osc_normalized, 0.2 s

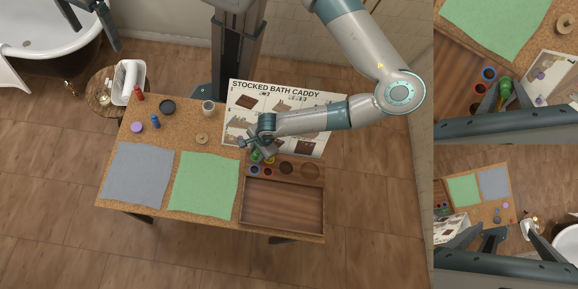R 499 -153 1301, 0 0 -100, 0 -100 0, 128. L 416 362 861, -1 0 -100, -50 -87 0, 42. Base. Camera 824 390 1858, -34 -17 -92, -49 87 2

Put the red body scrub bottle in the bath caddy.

[0.000, 0.000, 0.000, 0.000, 0.000, 0.000, -1.00, 0.004, -0.004, 0.114, 0.000, 0.000, 0.000, 0.35, 0.000, 0.000, 0.000]
